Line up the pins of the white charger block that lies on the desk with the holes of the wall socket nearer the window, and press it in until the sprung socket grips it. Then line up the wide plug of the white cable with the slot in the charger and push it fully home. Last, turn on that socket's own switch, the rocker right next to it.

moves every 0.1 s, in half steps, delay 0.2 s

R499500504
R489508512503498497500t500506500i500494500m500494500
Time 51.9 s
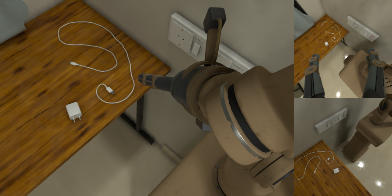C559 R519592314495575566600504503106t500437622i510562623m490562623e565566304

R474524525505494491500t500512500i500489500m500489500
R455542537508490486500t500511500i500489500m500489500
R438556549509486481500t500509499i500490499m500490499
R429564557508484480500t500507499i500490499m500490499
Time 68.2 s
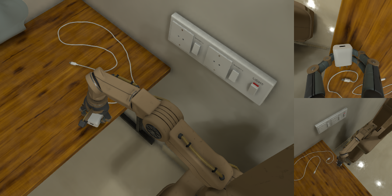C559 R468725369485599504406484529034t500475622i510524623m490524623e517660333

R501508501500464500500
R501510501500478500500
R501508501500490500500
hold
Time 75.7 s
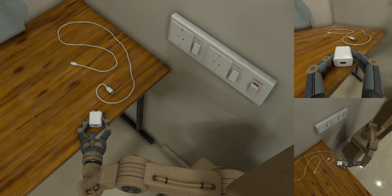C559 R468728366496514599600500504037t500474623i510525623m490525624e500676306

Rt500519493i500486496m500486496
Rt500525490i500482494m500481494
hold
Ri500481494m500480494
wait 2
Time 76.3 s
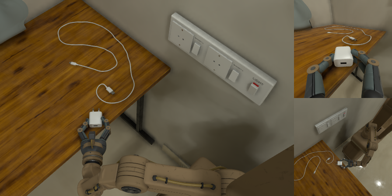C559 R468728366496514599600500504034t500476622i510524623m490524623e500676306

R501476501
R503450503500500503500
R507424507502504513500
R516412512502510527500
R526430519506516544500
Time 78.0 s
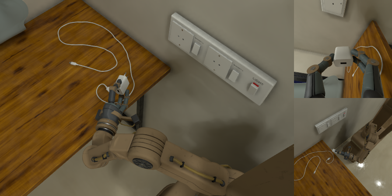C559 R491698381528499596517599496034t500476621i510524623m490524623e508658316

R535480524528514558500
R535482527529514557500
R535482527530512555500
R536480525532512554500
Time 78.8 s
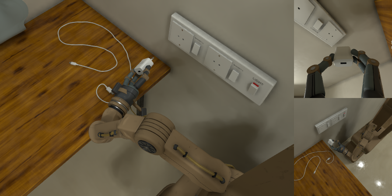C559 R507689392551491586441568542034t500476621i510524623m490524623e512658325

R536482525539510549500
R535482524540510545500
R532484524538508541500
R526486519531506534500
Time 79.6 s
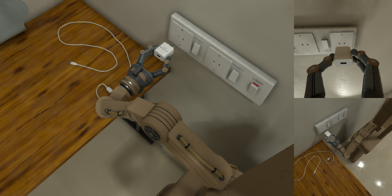C559 R519682400567486573426500567034t500476621i510524623m490524623e516660332

R515496511499500499500
R526492522496500499500
R525494523
R519498518
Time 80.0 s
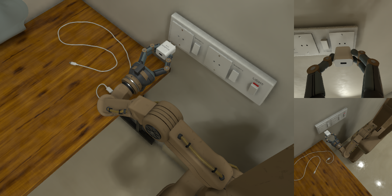C559 R522681403567486573426501567034t500476621i510524623m490524623e518658333

R512500511
hold
hold
R503500503
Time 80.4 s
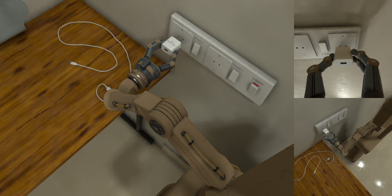C559 R524681405567487573426502567034t500476621i510524623m490524623e519658334

R505500507501502499500
R506500508
R509500508
R510500510
R510500512
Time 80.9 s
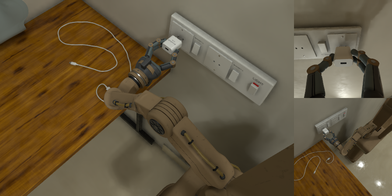C559 R526681406567486573427502568034t500476621i510524623m490524623e519659335

R512500514
R515500516
R518500519t500522492
R518500519
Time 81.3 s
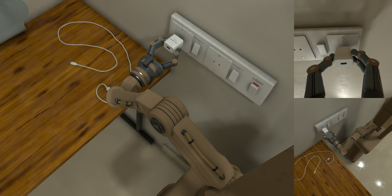C559 R527681408567486573427502568034t500476621i510524623m490524623e520659336

R519500518
R522500520
R522500520
R516498515
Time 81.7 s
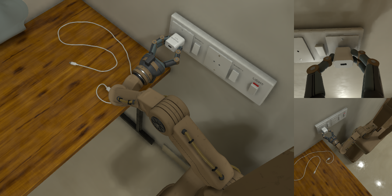C559 R529681410567486573427502568032t500476621i510521622m490524623e521659337

R516496515
R515498514500500503500
R512498511
R507496507501500501500
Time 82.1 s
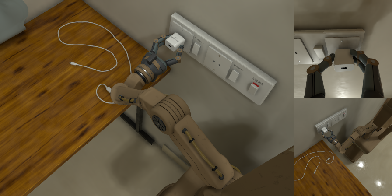C559 R529682410567486573426502568032t500477621i510522622m490524623e522659338

R506496503
R504498501
R504498501
hold
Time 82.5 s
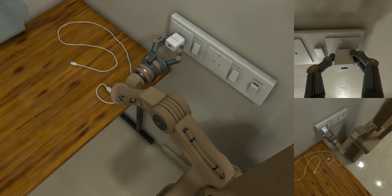C559 R529681410567486573426502568032t500477621i510522622m490525623e522658337

hold
R503498503t500512497i500492498m500490498
R501498501t500499500i500499500m500499500
Ri500501500m500501500
R500498497t500499500i500502500m500501500
R487494485497502506500t500499500i500503500m500502500
R472492471493502510500t500498500i500503500m500502500
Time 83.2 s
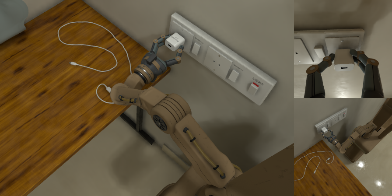C559 R529681410567486573426502568035t500475621i510522622m490527623e521658337

R468492467489502515500t500494500i500507500m500505500
R475490474486502515500t500494501i500506501m500504500
R487494488490502510500
R497498497i500502501m500501500
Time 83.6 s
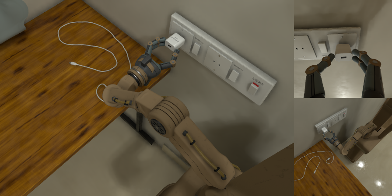C559 R523680404569496573427500569044t500471621i510529622m490530623e519655332

hold
hold
Rt500503500i500497500m500497500
Rt500505500i500495500m500495500
Rt500505500i500495500m500495500
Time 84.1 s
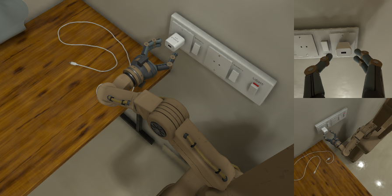C559 R522680403569500572428500569049t500468622i510532624m490531623e519654331

Rt500505500i500495500m500495500
Rt500505500i500494500m500495500
Rt500505500i500494500m500495500
Rt500506500i500494500m500495500
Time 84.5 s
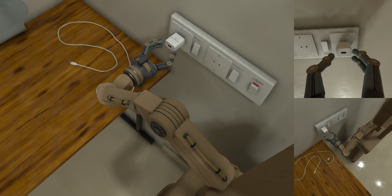C559 R522680403569500572428500569037t500474622i510526624m490525623e519654331

Rt500506500i500494500m500495500
Rt500505500i500494500m500495500
Rt500506500i500494500m500495500
Rt500505500i500494500m500495500
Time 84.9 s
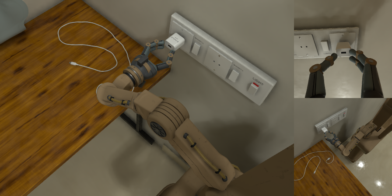C559 R522680403569500572428500569024t500481622i510519624m490520623e519654331

Rt500505500i500494500m500495500
Rt500505500i500494500m500494500
Rt500505500i500495500m500494500
Rm500494500
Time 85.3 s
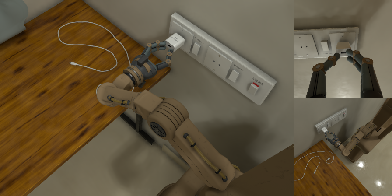C559 R522680403569500572428500569011t500487622i510512624m490514623e519654331

Rt500504498i500496498m500497498
Rt500501500i500499500m500498500
hold
hold
R503500503
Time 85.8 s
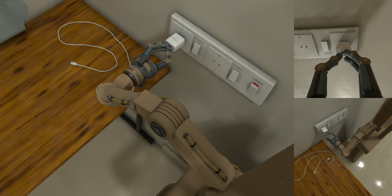C559 R522680403569500572428500569003t500491622i510509624m490509623e519654331

hold
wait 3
R502500504
hold
R503502503
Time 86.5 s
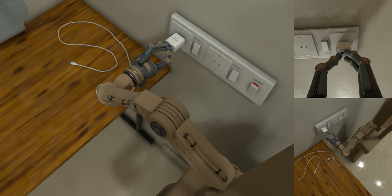C559 R522679403569500572428500569003t500491622i510509624m490508623e519655332

hold
R503500503
R504500504
R506500505
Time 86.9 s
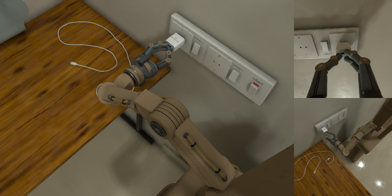C559 R523680403569500572428500569003t500491622i510509624m490508623e519655332

R506500508
R509500511
R513500515
R516500518i500500499
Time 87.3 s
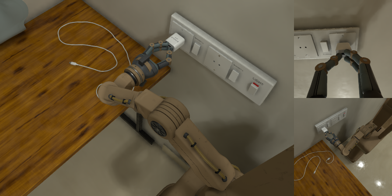C559 R523680404569500572428500569003t500491622i510508624m490508623e520655332

R519500520
R521500522t500499501
R522502526
R522502523i500500501
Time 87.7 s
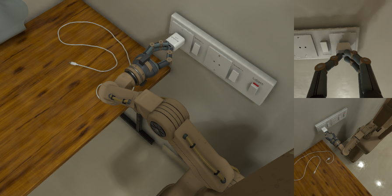C559 R524679404569500572428500569001t500492621i510508622m490508623e520654333

Rt500498501i500502501m500502501
R518500519500500500500t500501500i500499500m500499500
R510500512t500503500i500499500m500498500
R506500505t500504499i500498500m500498500
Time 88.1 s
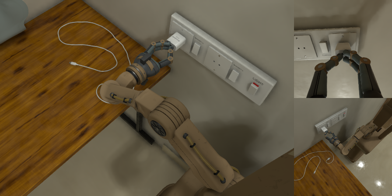C559 R524679405569500572428500569000t500494620i510506621m490505621e521654333

R499500499
R494502495t500501500i500500501m500500501
R493500493
Rt500495503i500503502m500504502
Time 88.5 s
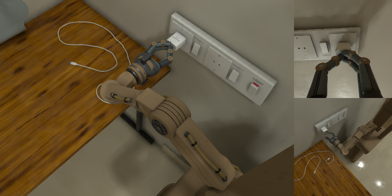C559 R524680405569500572428500569000t500496620i510505621m490504622e520655333

Rt500495502
Rm500503501
hold
hold
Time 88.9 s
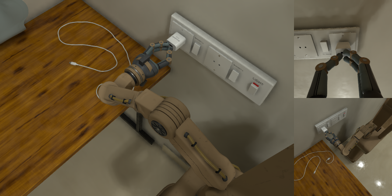C559 R523679404569500572428500569002t500491622i510507623m490507623e520654332

R501500501t500496502i500505501m500505501
Rt500481506i500520505m500520505
Rt500464505i500536504m500536504
Rt500456499i500540500m500540500
Rt500463494i500537495m500537495
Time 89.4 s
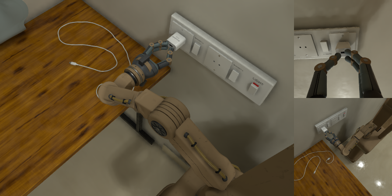C559 R523679404569500572428500569025t500480626i510519627m490519627e519654332

Ri500524495
hold
hold
R482502484t500501500i500500499m500500499
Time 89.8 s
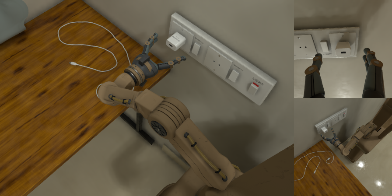C559 R523679404569500572428500569106t500438623i510560624m490560624e519654332

R465506467499500504500t500507500i500494500m500494500
R460524466492504520500t500512500i500489500m500488500
R465544473486510536500t500512500i500489500m500489500
R474554487485514546500t500509499i500490499m500489499
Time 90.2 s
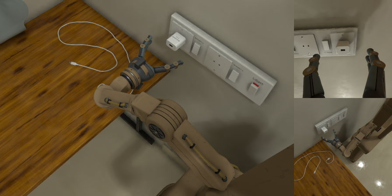C559 R518681399569503572428498569102t500442623i510558624m490558624e516656329

R482558499485516552500t500506500i500490498m500489497
R482556502486516553500t500505500i500489494m500489493
R480554501488516554500t500505498i500487488m500487487
R476550500491518554500t500506496i500488488m500488489
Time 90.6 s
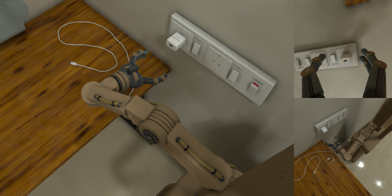C559 R512693396570535562440482578075t500453622i510543622m490542622e514661331

R473546500494520554500t500508492i500489491m500490492
R470544500494520554500t500509489i500490496m500490497
R469542498495522553500t500511490i500491499m500494499
R467536500495524553500t500509494i500495500m500495500
